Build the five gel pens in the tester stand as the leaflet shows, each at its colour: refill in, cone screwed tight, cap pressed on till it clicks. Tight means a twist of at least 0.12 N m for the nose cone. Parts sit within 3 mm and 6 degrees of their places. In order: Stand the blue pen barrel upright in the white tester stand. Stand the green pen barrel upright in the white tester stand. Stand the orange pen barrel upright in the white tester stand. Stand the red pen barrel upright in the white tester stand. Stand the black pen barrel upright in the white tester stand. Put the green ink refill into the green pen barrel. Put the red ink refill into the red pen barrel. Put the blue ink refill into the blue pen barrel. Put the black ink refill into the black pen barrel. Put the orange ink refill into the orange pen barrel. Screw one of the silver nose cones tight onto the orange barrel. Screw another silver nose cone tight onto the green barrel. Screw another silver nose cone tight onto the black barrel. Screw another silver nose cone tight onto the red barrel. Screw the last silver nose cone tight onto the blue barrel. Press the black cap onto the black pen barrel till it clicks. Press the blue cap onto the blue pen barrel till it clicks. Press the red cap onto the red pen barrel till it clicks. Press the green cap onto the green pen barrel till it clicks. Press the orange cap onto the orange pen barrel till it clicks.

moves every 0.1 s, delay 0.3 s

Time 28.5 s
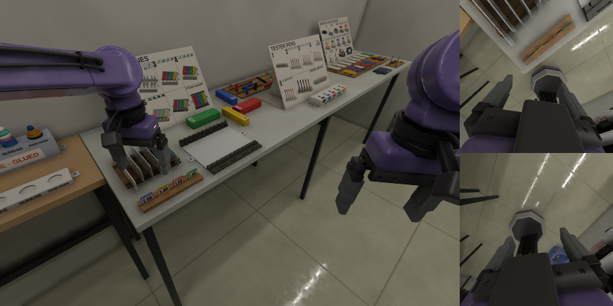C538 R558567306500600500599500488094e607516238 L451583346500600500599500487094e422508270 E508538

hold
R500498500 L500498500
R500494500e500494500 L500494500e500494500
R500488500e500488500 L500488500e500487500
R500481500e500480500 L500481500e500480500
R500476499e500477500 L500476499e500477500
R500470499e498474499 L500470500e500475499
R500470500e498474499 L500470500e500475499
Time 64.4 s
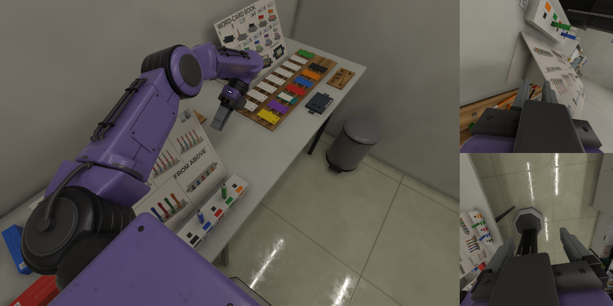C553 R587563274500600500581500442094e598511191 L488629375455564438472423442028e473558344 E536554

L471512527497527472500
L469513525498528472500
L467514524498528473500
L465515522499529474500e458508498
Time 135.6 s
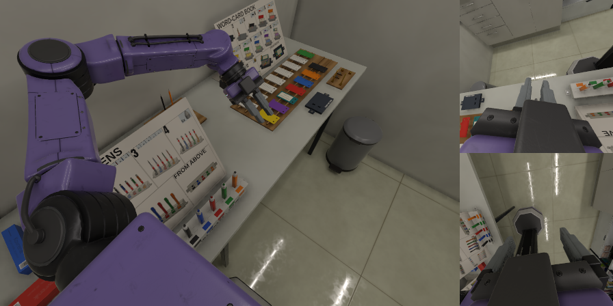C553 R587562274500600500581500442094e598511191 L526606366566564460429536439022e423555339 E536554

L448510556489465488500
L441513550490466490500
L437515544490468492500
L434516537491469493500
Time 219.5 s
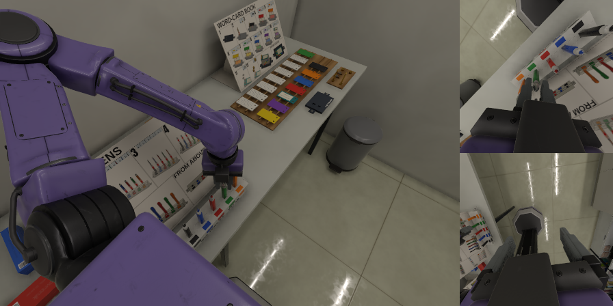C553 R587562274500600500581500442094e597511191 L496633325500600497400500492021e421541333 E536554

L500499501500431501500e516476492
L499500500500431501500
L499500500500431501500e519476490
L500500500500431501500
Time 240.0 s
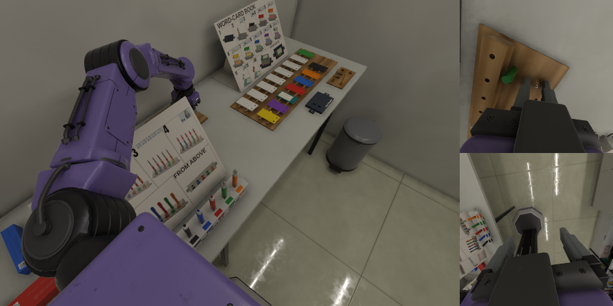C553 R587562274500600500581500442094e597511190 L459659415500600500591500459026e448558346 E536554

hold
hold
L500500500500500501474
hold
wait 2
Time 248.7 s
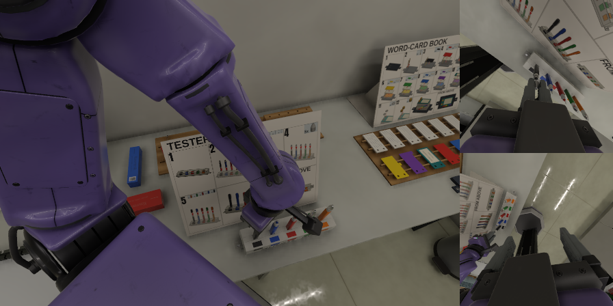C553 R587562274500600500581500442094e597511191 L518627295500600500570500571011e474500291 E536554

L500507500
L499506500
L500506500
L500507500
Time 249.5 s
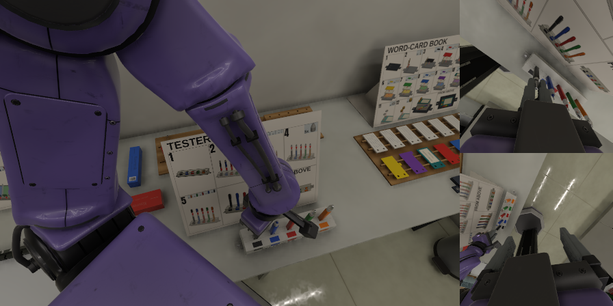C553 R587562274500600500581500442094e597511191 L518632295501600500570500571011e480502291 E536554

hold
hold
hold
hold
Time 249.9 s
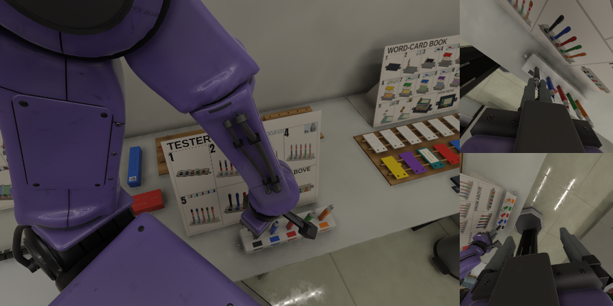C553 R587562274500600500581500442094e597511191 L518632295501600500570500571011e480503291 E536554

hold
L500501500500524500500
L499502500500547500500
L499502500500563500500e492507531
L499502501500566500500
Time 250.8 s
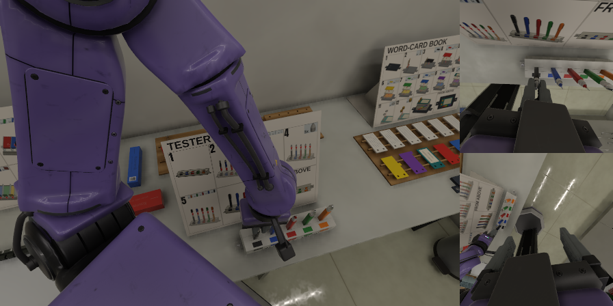C553 R587562274500600500581500442094e597511191 L518633295500600500600500502011e477504300 E536554

L500502500500567500500e487523539
L500502501500567500500
L501502501500568500500e487527534
L501502501500567500500
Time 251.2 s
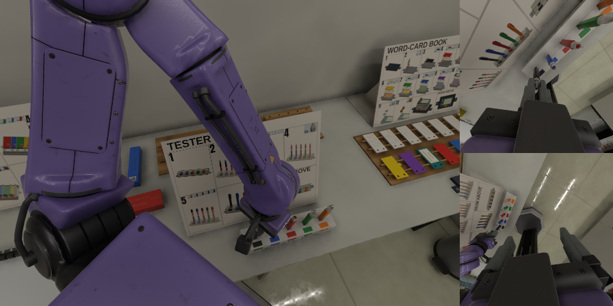C553 R587562274500600500581500442094e597511191 L518633295500600500567500426011e472510313 E536554

L500502500500567500500e490527528
L500502500500567500500
L500502500500568500500e491527523
L500502500500568500500
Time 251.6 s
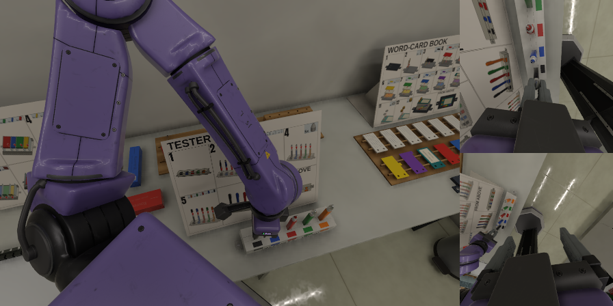C553 R587562274500600500581500442094e597511191 L518632295499600500488500401011e467518325 E536554

L500502500500568500500e492527519
L500502500500567500500
L500502500500567500500e493525515
L500502500500567500500
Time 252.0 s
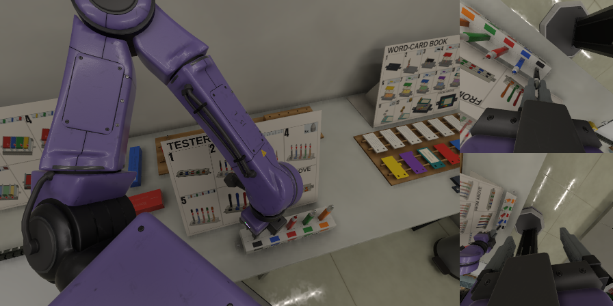C553 R587562274500600500581500442094e597511191 L518633295499600500417500444011e464527334 E536554

L500502500500568500500e493525513
L500502500499568500500
L500502500499567500500
L500502500500567500500e493522509
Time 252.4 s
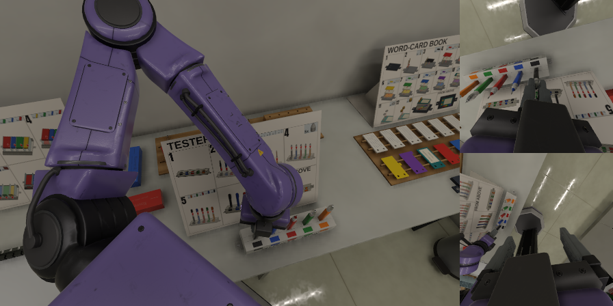C553 R587562274500600500581500442094e597511191 L518633295500600501403499525011e461536339 E536554

L500502500500568500500
L500502499500568500500
L500502500499567500500e493522507
L500502500499567500500
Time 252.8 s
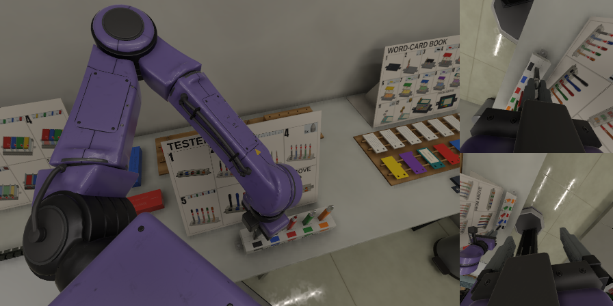C553 R587562274500600500581500442094e597511191 L518633295500600501455499589011e458543343 E536554

L500502500499568500500e495522505
L499502500500564500500
L499502500500544500500
hold
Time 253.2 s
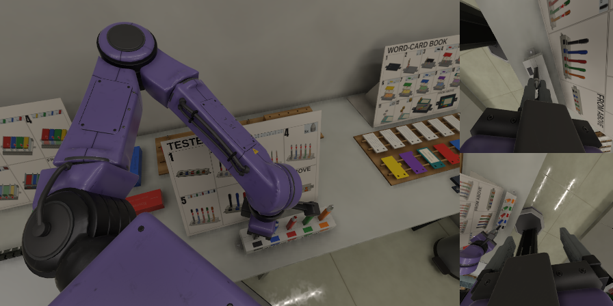C553 R587562274500600500581500442094e597511191 L518633295500600500537500593011e456550345 E536554

L500502500500506500500
hold
hold
L500500500
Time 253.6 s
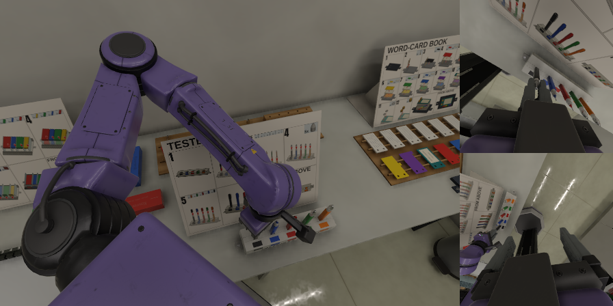C553 R587562274500600500581500442094e597511191 L518633295500600500577500564011e455554346 E536554

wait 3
L500501500500476500515
L500502500500452500510e503489498
L500502500500436500500
L500501500500433500500
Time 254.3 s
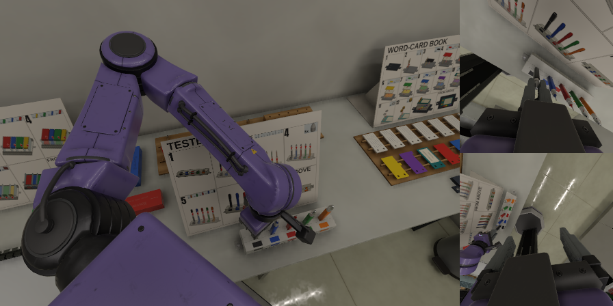C553 R587562274500600500581500442094e597511191 L518633295500600500576500565011e455554346 E536554

L500500500500432500500e506481494
L500500500500432501500
L500500500500432501500e506482494
L500500500500432500500
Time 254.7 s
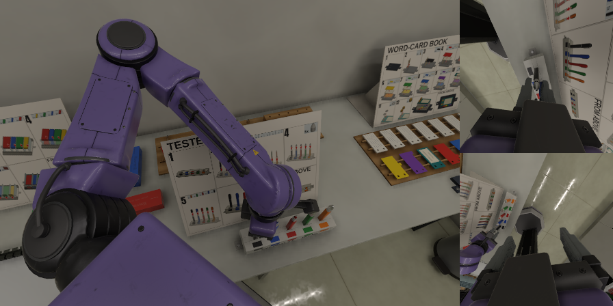C553 R587562274500600500581500442094e597511191 L518633295500600500508500600021e457549344 E536554

L500500500500432500500e505481492
L500499499500432500500
L500499499500432500500e506480490
L500499500500432500500
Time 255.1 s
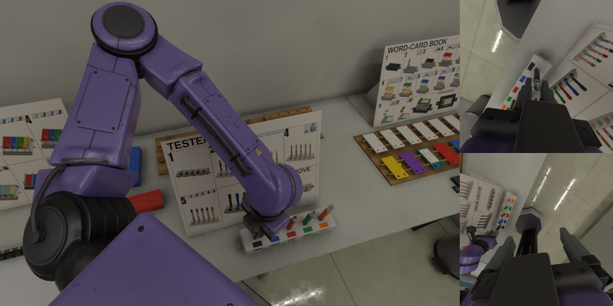C553 R587562274500600500581500442094e597511191 L518634295500600500430500571021e459542342 E536554

L500500500500432500500e507479487
L500500500500432501500
L500500500500432501500e509477484
L500500500500432500500
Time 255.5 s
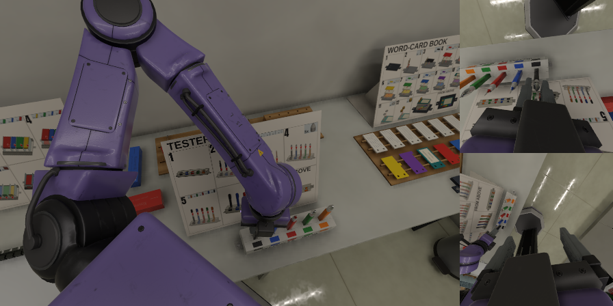C553 R587562274500600500581500442094e597511191 L518633295500600500400500492021e461534338 E536554

L500500500500432500500e510476480
L499500500500432500500
L500499500500432501500e512476475
L500500500500432501500
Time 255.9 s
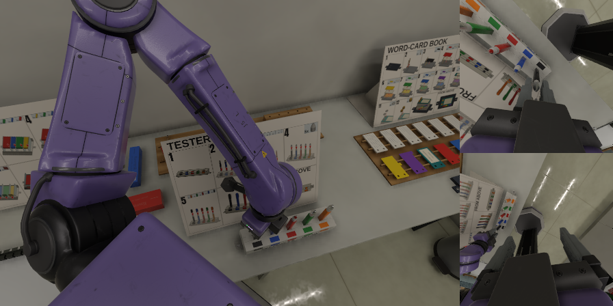C553 R587562274500600500581500442094e597511191 L518633295500600500441500419021e464525332 E536554

L500500500500432500500e513477469
L500500500500432500500
L500499500500432500500
L500499500500432500500e514482465
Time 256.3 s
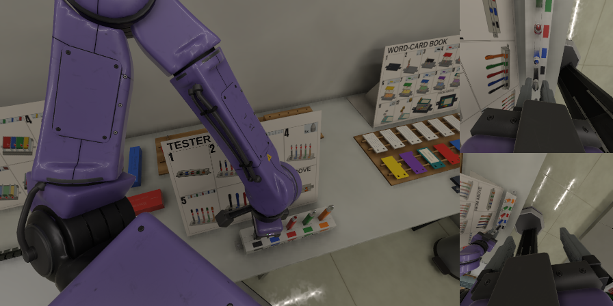C553 R587562274500600500581500442094e597511191 L518633295500600499524500403021e469516323 E536554

L500500500500432500500
L500500500500433500500
L500500500500433501500
L500500500500433500500e510493470
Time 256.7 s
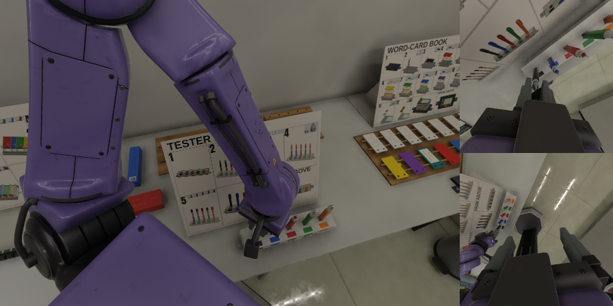C553 R587562274500600500581500442094e597511191 L518633295500600500590500456021e475508309 E536554

L500500500500432500500
L499500500500436500500
L500500501500456500500
L500500500
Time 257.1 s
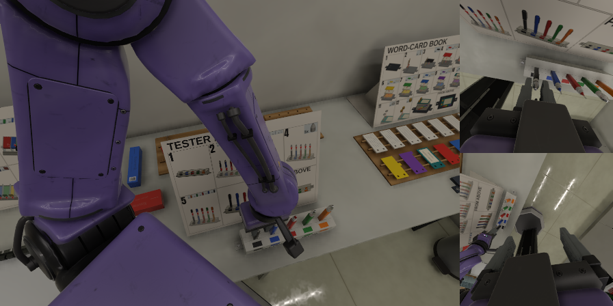C553 R587562274500600500581500442094e597511191 L518633295500600500592500539021e480504297 E536554

hold
hold
L500500500500525500479
L500500500500548500500e493503522
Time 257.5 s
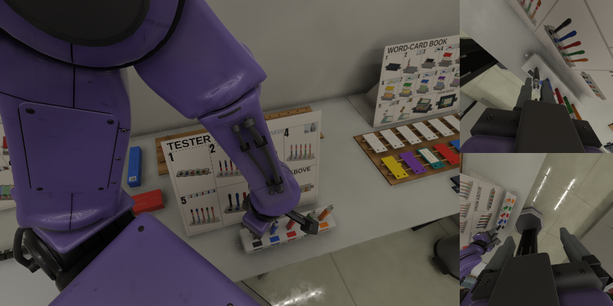C553 R587562274500600500581500442094e597511191 L518633295500600500562500579021e482503290 E536554

L500500500500564500500
L500500500500567500500
L499500500500568500500e488509533
L500500500500568500500
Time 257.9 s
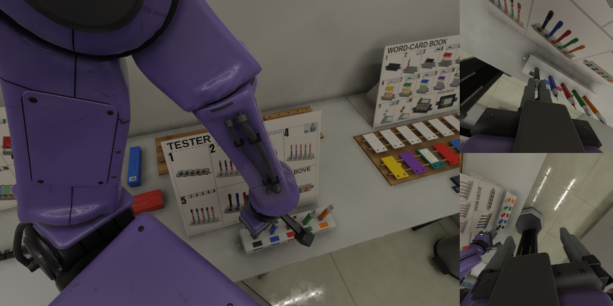C553 R587562274500600500581500442094e597511191 L518633295500600500586500551011e481503293 E536554

L500500500500568500500
L500500500500568500500e486516537
L500500500500567500500
L500500500500567500500e485522537
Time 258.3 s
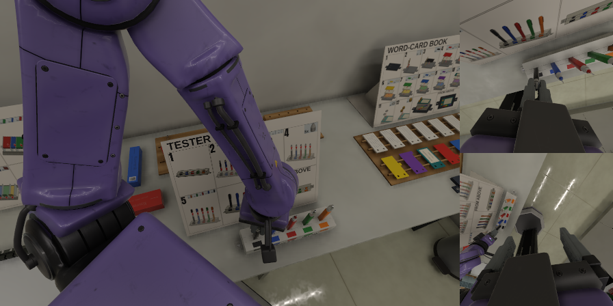C553 R587562274500600500581500442094e597511191 L518633295500600500594500467011e477506304 E536554

L500500500500567500500
L500500500500568500500e486525533
L500500500500568500500
L501501500500568500500e487527528
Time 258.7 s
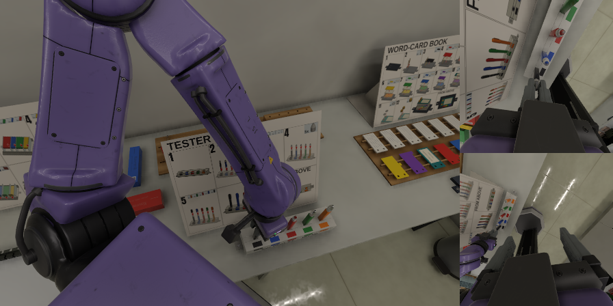C553 R587562274500600500581500442094e597511190 L518633295499600500536500407011e471512318 E536554

L501501500500568500500
L500500500500568500500
L500500500499567500500e489525520
L500500500499567500500
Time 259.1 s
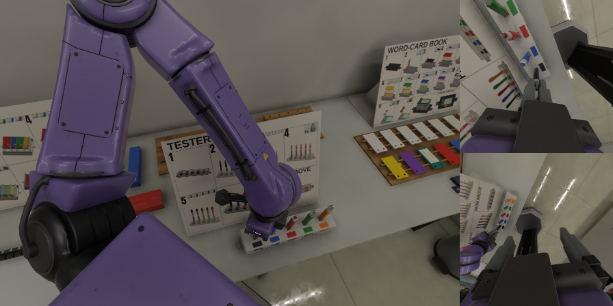C553 R587562274500600500581500442094e597511191 L518633295500600501452500412011e467521329 E536554

L500500500500568499500e490525516
L500500500500568499500
L500501499500568500500e492524513
L501501499500568500500
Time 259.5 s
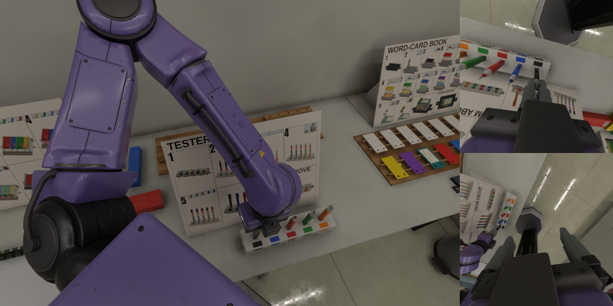C553 R587562274500600500581500442094e597511190 L518633295500600500402500479011e463531336 E536554

L501500500500568500500
L500500500499568500500e493522509
L500500500499568500500
L500500499499568500500e494522508
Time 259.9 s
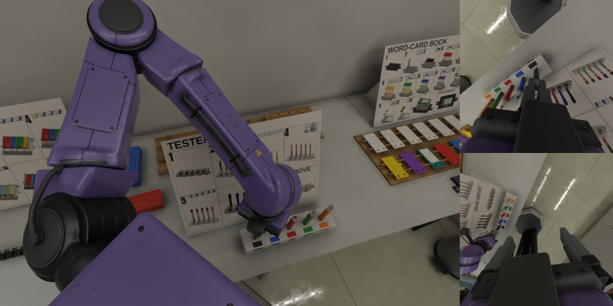C553 R587562274500600500581500442094e597511191 L518633295500600500421500561011e460539341 E536554

L500500499500568500500
L500500499500568500500e494520507
L500501499500568500500
L500501500499564500500
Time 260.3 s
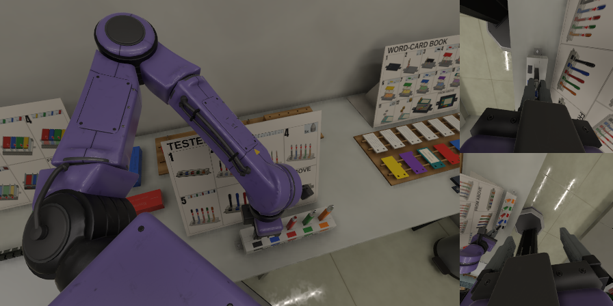C553 R587562274500600500581500442094e597511191 L518634295500600500495500600011e458546344 E536554

L500501500499544500500
L500500500
L500500499500506500500
hold
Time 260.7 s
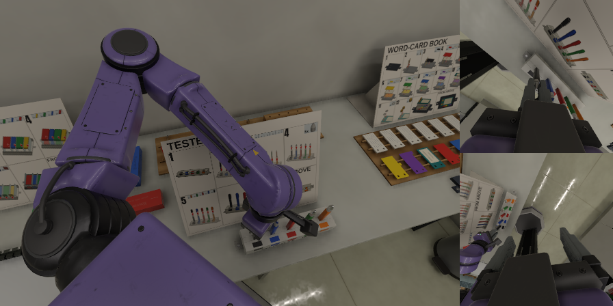C553 R587562274500600500581500442094e597511191 L518634295500600500570500571011e456553345 E536554

hold
L500500500
L500500500500492500514
L500500500500471500510e499495500
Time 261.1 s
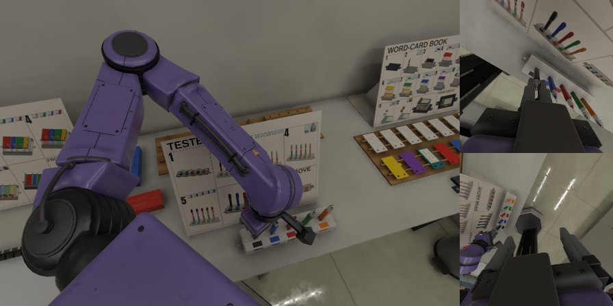C553 R587562274500600500581500442094e597511191 L518634295500600500577500563011e456554346 E536554

L500500500500449500500
L500500500500435500500e500486498
L500500500500431500500
L500500500500431500500e503482495
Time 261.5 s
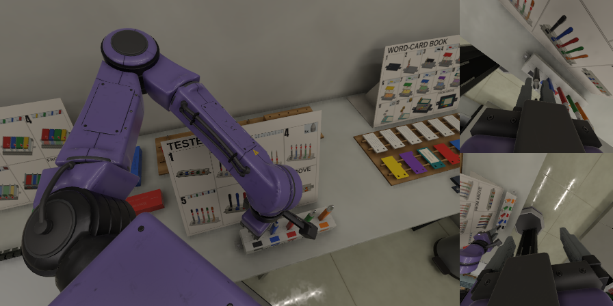C553 R587562274500600500581500442094e597511191 L518634295500600500562501578021e456553345 E536554

L500500500500431500500
L500499500500431500500e505481493
L500499500501431500500
L500499500500431500500e506480491
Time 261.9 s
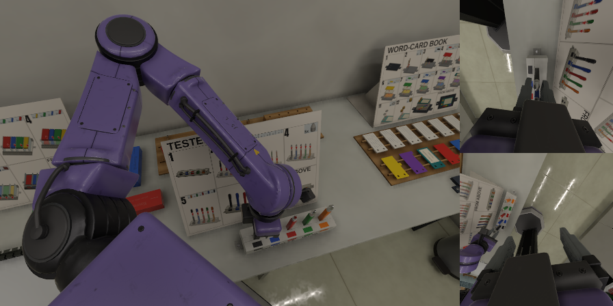C553 R587562274500600500581500442094e597511191 L518634295500600499481501598021e457547344 E536554

L499500500500431500500
L499500500500431500500e507480489
L500500500500431501500
L500500500500431501500e509479487
